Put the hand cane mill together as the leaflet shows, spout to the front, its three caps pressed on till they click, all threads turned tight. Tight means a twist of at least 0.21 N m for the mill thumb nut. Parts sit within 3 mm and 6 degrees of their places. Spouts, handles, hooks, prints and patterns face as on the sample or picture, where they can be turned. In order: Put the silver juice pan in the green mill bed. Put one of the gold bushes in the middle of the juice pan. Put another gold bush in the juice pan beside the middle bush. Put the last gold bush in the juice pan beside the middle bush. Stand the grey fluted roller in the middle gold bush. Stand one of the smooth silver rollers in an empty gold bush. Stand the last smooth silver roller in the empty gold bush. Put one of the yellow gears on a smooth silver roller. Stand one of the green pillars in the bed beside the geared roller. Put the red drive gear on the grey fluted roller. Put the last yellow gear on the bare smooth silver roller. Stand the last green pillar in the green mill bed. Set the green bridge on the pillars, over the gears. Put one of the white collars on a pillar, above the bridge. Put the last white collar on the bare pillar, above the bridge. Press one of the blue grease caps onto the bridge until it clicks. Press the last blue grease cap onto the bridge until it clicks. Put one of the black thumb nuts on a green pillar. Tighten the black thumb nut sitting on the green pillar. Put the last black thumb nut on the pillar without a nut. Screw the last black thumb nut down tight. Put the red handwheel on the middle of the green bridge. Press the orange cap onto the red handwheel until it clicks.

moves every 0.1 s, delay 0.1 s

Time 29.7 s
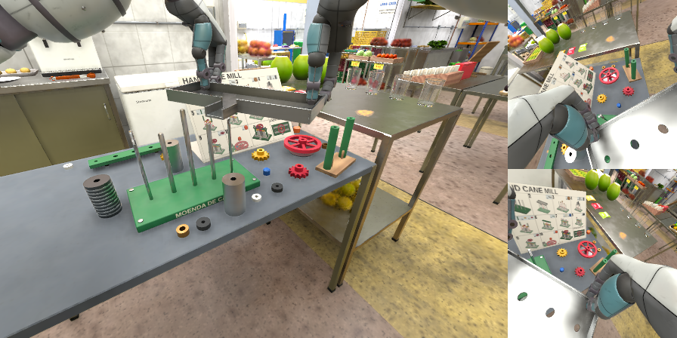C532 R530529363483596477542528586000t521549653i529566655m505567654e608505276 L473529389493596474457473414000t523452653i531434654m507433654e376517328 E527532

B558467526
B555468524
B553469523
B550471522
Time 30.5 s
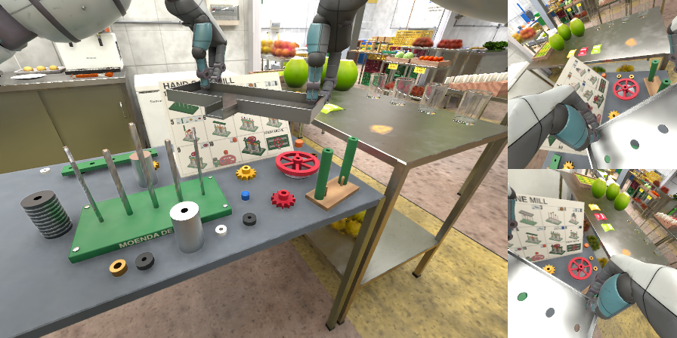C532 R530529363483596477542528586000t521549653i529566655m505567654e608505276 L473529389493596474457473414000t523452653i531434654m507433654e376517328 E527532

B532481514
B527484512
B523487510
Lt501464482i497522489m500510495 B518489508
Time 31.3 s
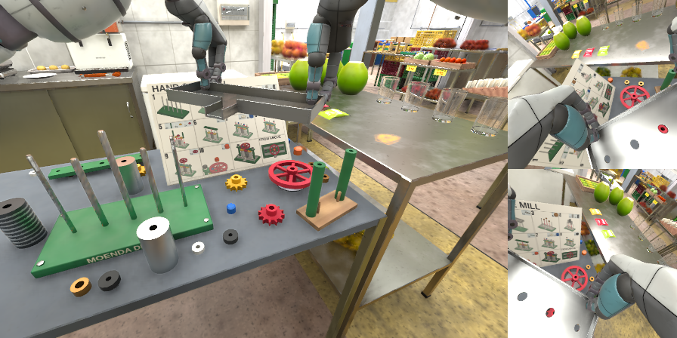C532 R530529363483596477542528586000t521549653i529566655m505567654e608505276 L473529389493596474457473414000t523452653i532434654m506433654e376517328 E527532

B502496508
B504491515
B506486522
B508482528
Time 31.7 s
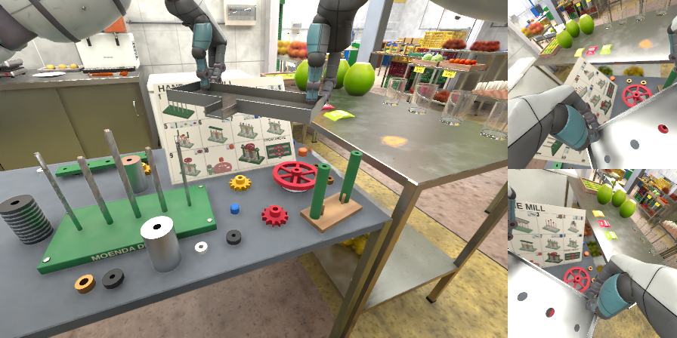C532 R530528363483596477542528586000t521549653i529566655m505567654e609505276 L473529389493596474457473414000t523452653i532434654m506433654e377517328 E527532

Rt503538481 B510479534
B512476541
B514472546
B515469551
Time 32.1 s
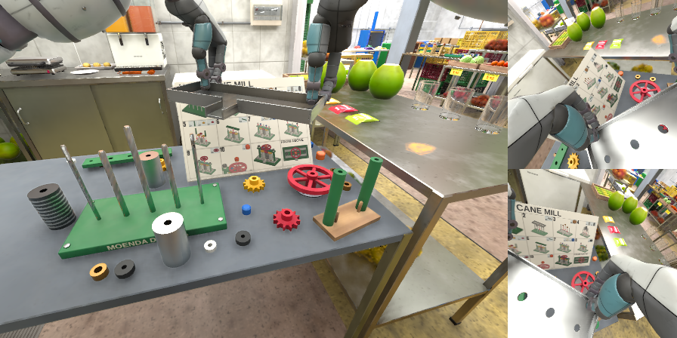C532 R530528363483596477542528586000t521549653i529566655m505567654e609505276 L473529389493596474457473414000t523452653i532434654m506433654e377517328 E527532

B516468554
B517466557
B518464560
B519463562
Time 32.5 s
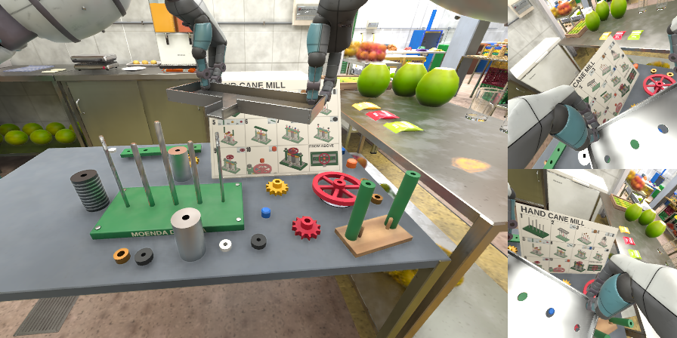C532 R530528363483596477542528586000t521549653i529566655m505567654e608505276 L473529389493596474457473414000t523452653i532434654m506433654e376517328 E527532

R501499499500500501500 B519463562
B519464562
B519464561
B518465560
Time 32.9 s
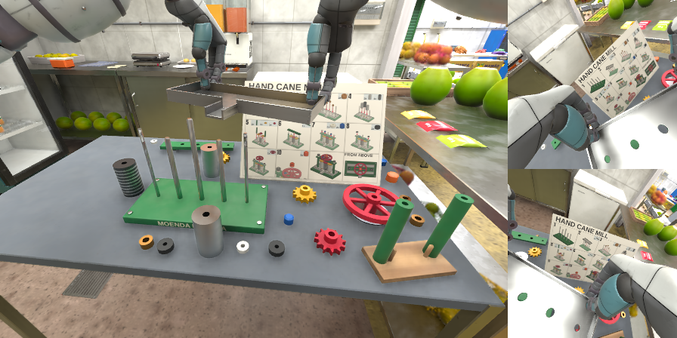C532 R530528363482596477542528586000t521549653i529566655m505567654e609505276 L473528389493596474457473414000t523452653i532434654m506433654e376517328 E527532

B517466557
B516468554
L500498499500501501500 B515470550
B513473545
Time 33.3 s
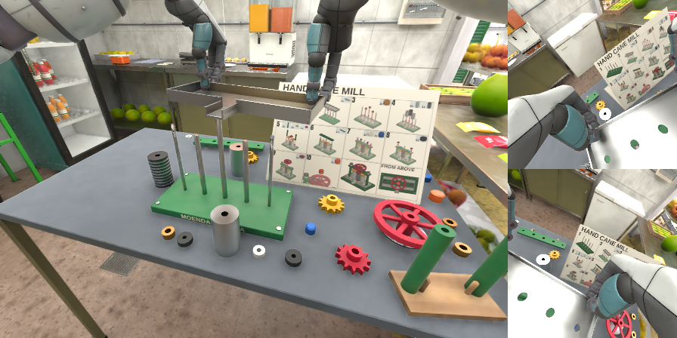C532 R530528363482596477542528586000t521549653i529566655m505567654e609505276 L473528389493596474457474414000t523452653i532434654m506433654e376517328 E527532

B512476540
L499499500499500500500 B510480534
B508483528
B506487521
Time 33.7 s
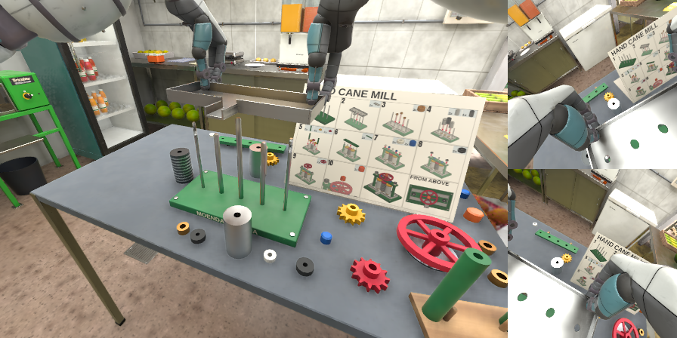C532 R530529363482596477542528586000t521549653i529566655m505567654e609505276 L473529389493596474457473414000t523452653i532434654m506433654e376517328 E527532

R500499499500499500500 B504491514
B502496507
Li497523488
hold
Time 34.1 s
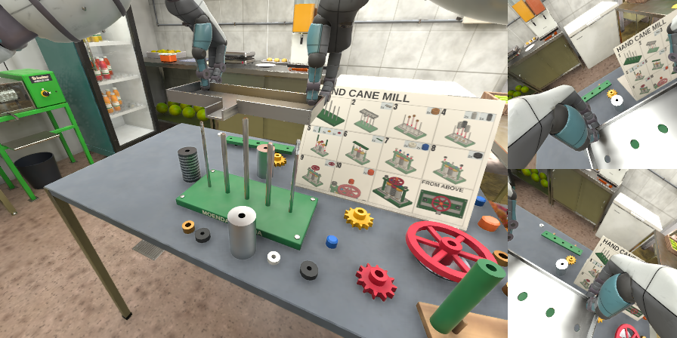C532 R530529363483596478541528587000t521549653i529566655m505567654e609505276 L473529389493596474457473414000t523452653i531434654m506433654e376517328 E527532

hold
hold
R501499500500500501500 L501499500500500501500
R501502505 L501502505
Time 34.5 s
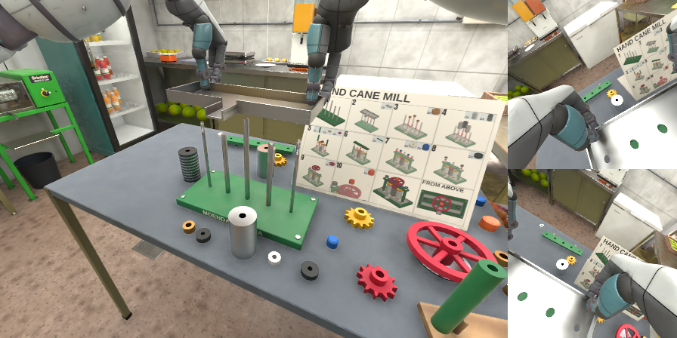C532 R530529363482596478541527587000t521549653i529566655m505567654e609506276 L473529389492596474457473414000t522452653i530434654m506433654e377517328 E527532

R502506509 L502506509499500500500
R501510508 L501510509
R501510505 L501511506
R500506501499499500500 L500506502
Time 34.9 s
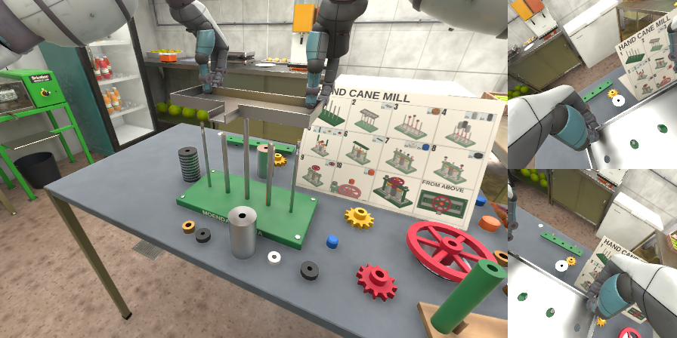C532 R531533366482596478541528587000t521549653i529566655m505567654e609508277 L474533392492596474457473414000t522452653i530434654m506433654e377518329 E527532

L500500499i499522489
hold
hold
hold
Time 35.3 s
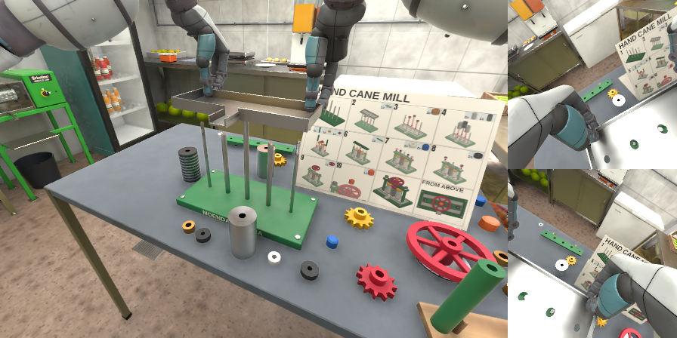C532 R531533366482596478541528587000t521549653i529566655m505567654e608508277 L474533392492596474457473414000t522451653i530434654m506433654e377518329 E527532

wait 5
L500498499
R500498499
R500498499499500500500
L500499499499500500500
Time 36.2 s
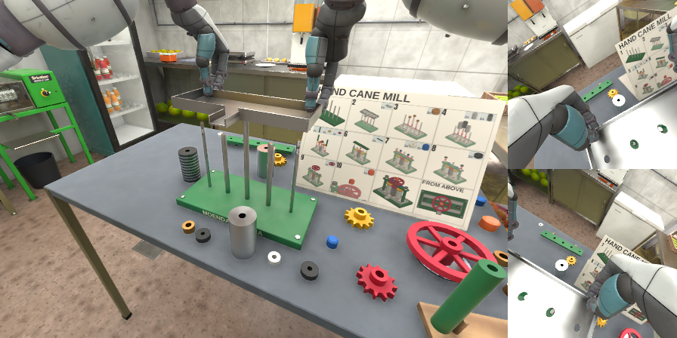C532 R531533366482596478541528587000t521549653i529566655m505567654e608508277 L474533392492596474457473414000t522451653i530434654m506433654e377518329 E527532

hold
hold
R500501500 L501500500
R501502500499499500500 L501502499
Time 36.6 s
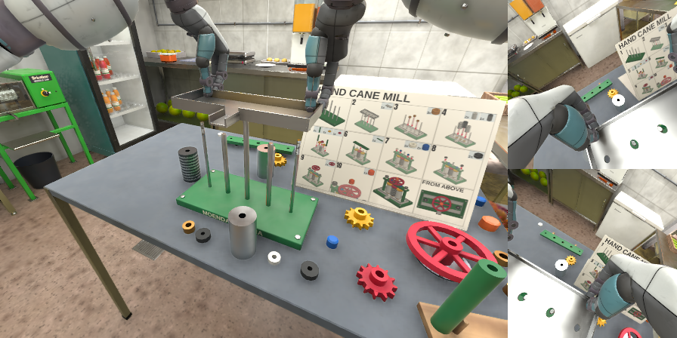C532 R531533366483596477541528587000t521549653i529566655m505567654e608508277 L474533392493596473457473414000t522451653i530434654m506433654e377518329 E527532

R501503500 L501504499500500499500
R500503500500499499500 L500504500
R499503500 L500504500
R500503499 L500504499
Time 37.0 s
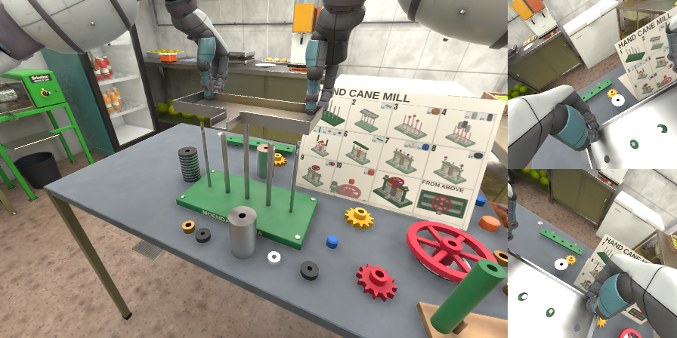C532 R531535366484596478541527587000t521549653i529566655m505567654e608509278 L474536392493596474457474414000t522451653i530434654m506433654e376519328 E527532

R500504499 L500504499
R500504500 L500503499
R500504500 L500503500
R500504499 L500504500
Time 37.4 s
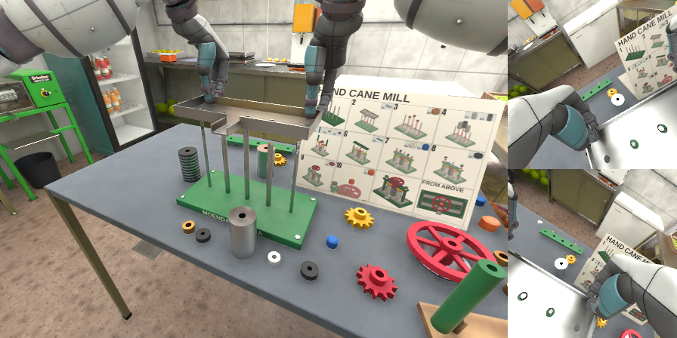C532 R531537366484596478541527587000t521549653i529566655m505567654e609510278 L474538392494596474457474414000t522451653i530434654m506433654e375520328 E527532

R500504499 L500504499
R500504499 L500504499
R500504500 L500504500
R500504500 L500504500
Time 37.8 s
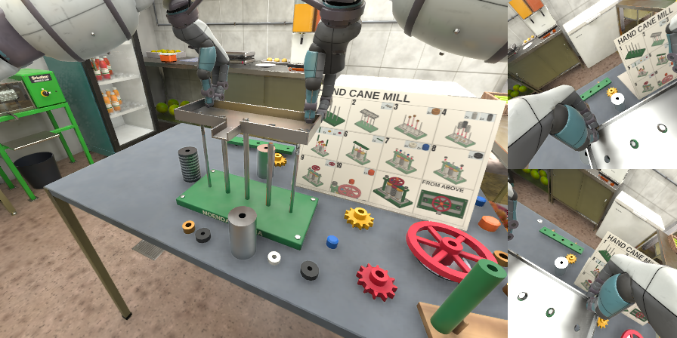C532 R531540366484596478541527587000t521549653i529566655m505567654e610512278 L474540392494596474457474414000t522451653i530434654m506433654e375521328 E527532

R500504499e501499499 L500503500
R500503499 L500503499e500505501
hold
L500500500
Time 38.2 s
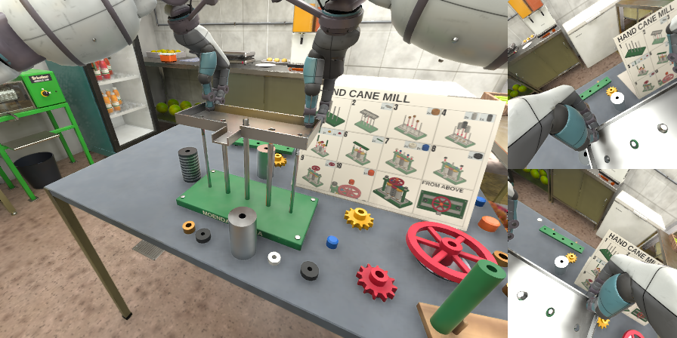C532 R531541366484596478541527587000t521549653i529566655m505567654e610512278 L474542392494596474457474414000t522451653i530434654m506433654e374522328 E527532

hold
hold
hold
hold
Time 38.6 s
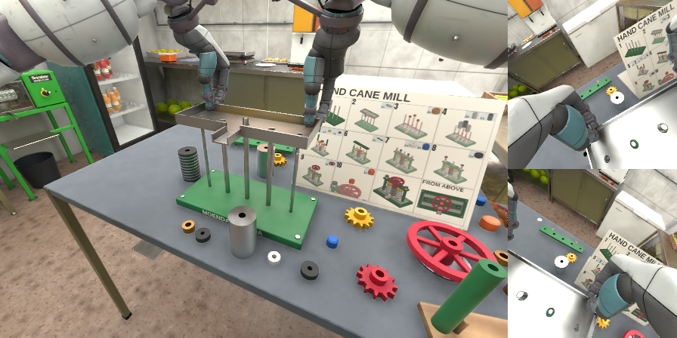C532 R531541366484596478541527587000t521549653i529566655m505567654e610512277 L474542392494596474457474414000t522451653i530434654m506433654e374522328 E527532

hold
hold
R500500500 L500499499
R500501500 L500501499500500500500
R500503499500499500500 L500503500
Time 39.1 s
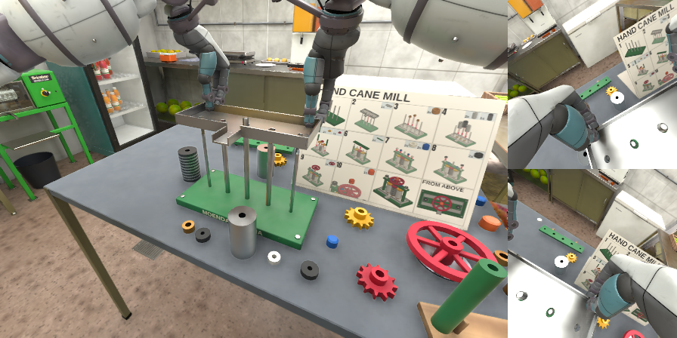C532 R531542366484596478541527587000t521549653i529566655m505567654e610512278 L474542392494596474457474413000t522451653i530434654m506433654e374522328 E527532

R500504499 L500503500
R500504500500500500500 L500503499
R500503500 L500503499
R499503499 L500503500
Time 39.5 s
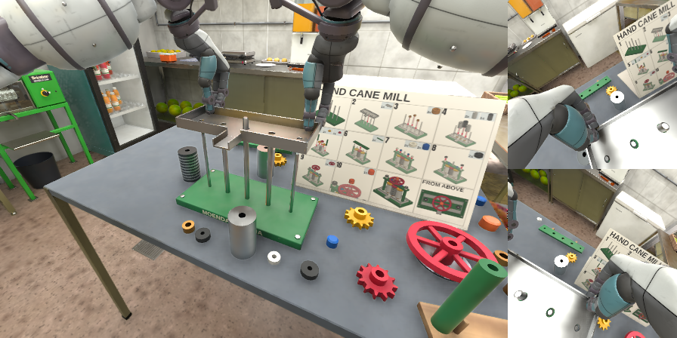C532 R531544366484596478541526587000t521549653i529566655m505567654e611513277 L474544392494596474457474413000t522451653i530434654m506433654e373523327 E527532

R500503499 L500503500500500499500
R500503499 L500503499
R500503499 L500503499
L500502500
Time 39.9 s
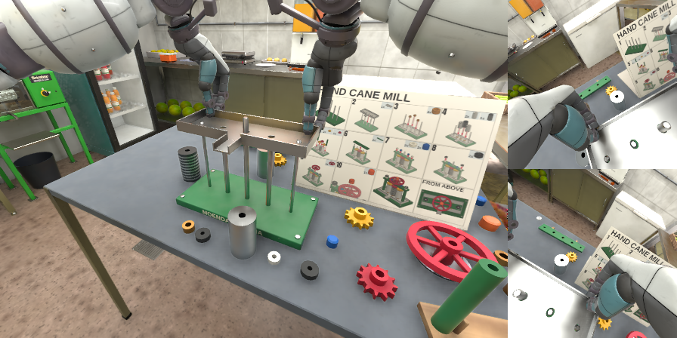C532 R531546366484596478541526587000t521549653i529566655m505567654e611515277 L474546392495597475457475413000t522451653i530434654m506433654e373523327 E527532

R500500500
hold
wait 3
R500503500 L500502499
R500507500 L500507499
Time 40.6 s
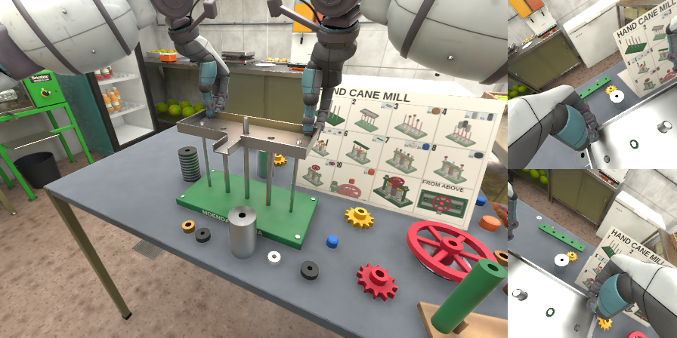C532 R531546366484596478541526587000t521549653i529566655m505567654e611515278 L474547392495597475457475413000t522451653i530434654m506433654e372524327 E527532

R500511500e502503499 L500512500499500500500
R500515500499499501500 L500515500e498507500
R500521499498499501500 L500521499498500501500
R500529499 L501529499
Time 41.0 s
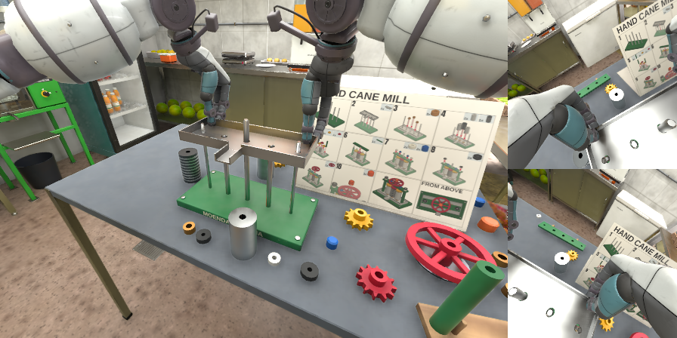C532 R531553367484596478540527587000t521549653i529566655m505567654e612520278 L474554392495597474457475413000t522451652i530433654m506433654e372527327 E527532

R500530500498500501500t503537482i499474488m502491496e504514500 L500533500498500501500
R500530500498500501500 L500531499498500500500
R500529500 L500529499
R500530500498499501500 L501530499499500501500
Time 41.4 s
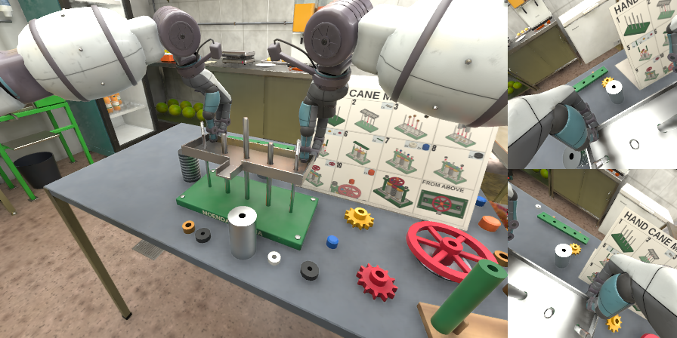C532 R532566366483596476541529587000t521549653i531567655m506567654e614526278 L474567392494596472458472414000t522450652i530433654m506432654e370530326 E527532

R499531499 L501531500498500501500
R499530500499500501500e503515500 L501531500e500511499
R499530500e503513499 L500530499
R499529499 L500529499
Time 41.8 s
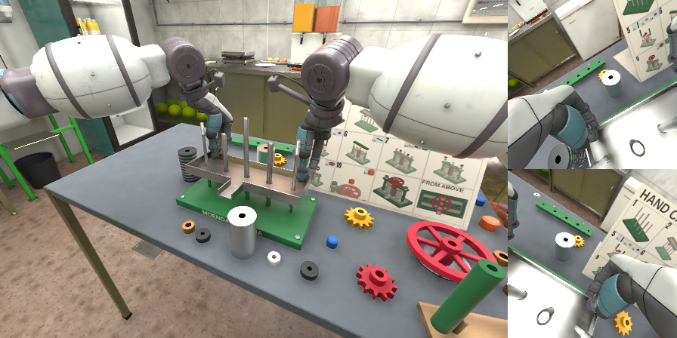C532 R532580366483595474540531586000t522549653i531566655m506567654e615533278 L474581392493595470458470414000t522450652i530433654m506432654e369534326 E527532

R499524499 L501525499
R500520500 L501520499
R500512500 L501512499
R499505499 L501505499
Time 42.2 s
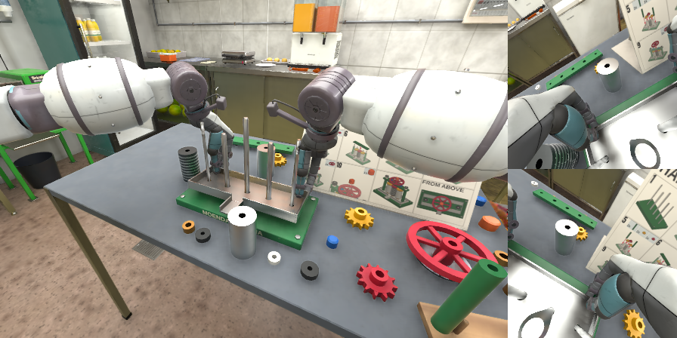C532 R532591366483595474540531586000t522549653i531566655m506567654e615539278 L474591392493595470458470414000t522450652i530433654m506432654e369536325 E527532

R499500499 L500501499
hold
hold
R499499500 L500499500
